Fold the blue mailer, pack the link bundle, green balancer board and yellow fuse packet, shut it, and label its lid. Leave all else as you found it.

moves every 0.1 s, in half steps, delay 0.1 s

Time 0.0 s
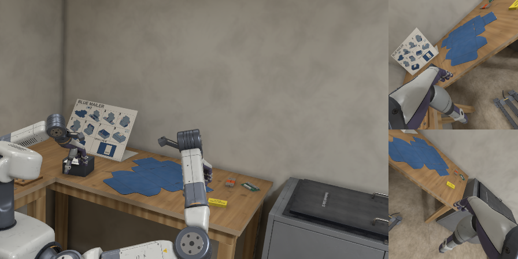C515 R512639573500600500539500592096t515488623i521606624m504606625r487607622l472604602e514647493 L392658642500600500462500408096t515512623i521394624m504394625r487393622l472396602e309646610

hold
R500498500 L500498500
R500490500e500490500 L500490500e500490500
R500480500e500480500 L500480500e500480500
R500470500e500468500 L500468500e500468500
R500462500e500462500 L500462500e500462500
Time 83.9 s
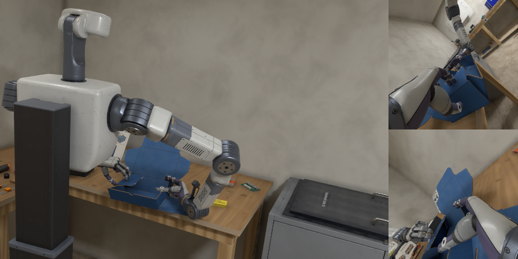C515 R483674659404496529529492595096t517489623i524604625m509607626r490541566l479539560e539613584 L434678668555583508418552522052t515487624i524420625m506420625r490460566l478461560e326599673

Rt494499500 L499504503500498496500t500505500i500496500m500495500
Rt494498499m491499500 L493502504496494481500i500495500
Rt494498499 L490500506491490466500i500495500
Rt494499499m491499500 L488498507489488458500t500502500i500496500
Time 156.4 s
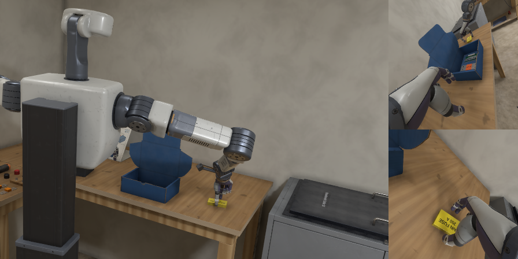C515 R545692668500600499519501598066t515506624i524588625m506587626r490540566l479539559e547598576 L412664693520598504404521480070t515495625i524411625m506411625r490460566l479461560e308588667

hold
Rt500505500i500495500m500495500
hold
Rt500505500i500495500m500495500
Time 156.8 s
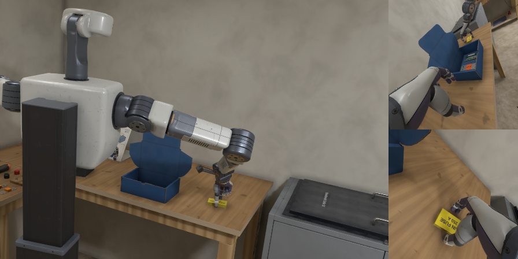C515 R545693668500600500519500598062t515508624i524585625m506585626r490540566l479539559e547598577 L412664693520598504404521480070t515495625i524411625m506411625r490460566l479461560e308588667

Rt500504500i500495500m500495500
Rt500504500i500495500m500494500
Rt500504500i500495500m500494500
Rt500504500i500495500m500494500
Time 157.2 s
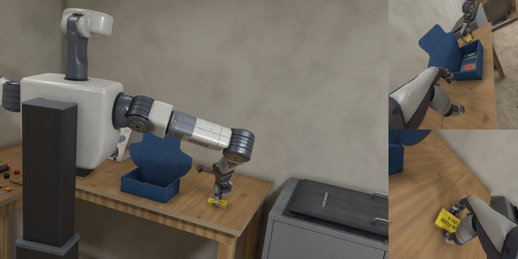C515 R545693668500600500519500598049t515514624i524578626m506577626r490540566l479539559e547598577 L412664693520598504404521480070t515495625i524411625m506411625r490460566l479461560e308588667

Rt500504500i500495500m500494500
Rt500504500i500494500m500494500
Rt500499500i500494500m500499499
Rt500502500i500499500m500498499
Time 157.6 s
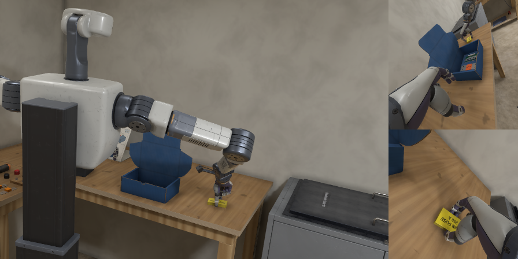C515 R545692668500600500519500598043t515515625i524573626m506573626r490540566l479539559e547598577 L412664693520598504404521480070t515495625i524411625m506411625r490460566l479461560e308588667

Rt500507499i499499499m500497498r500500499l500500499
Rt501513498i499497499m500494498r500500497l500500497
Rt501514498i499495499l501500497
Rt500512498r500500497
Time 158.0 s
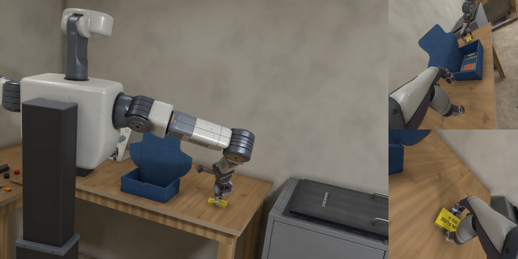C515 R545693668500600500519500598041t516517624i524573625m506572625r491540564l479539557e547598577 L412664693520598504404521480070t515495625i524411625m506411625r490460566l479461560e308588667

Ri500494499m500493498r500500497l501501498
Rl500500498
Rr500500497l500500498
Rl500500498
Rr499500497l500501498
R499482498
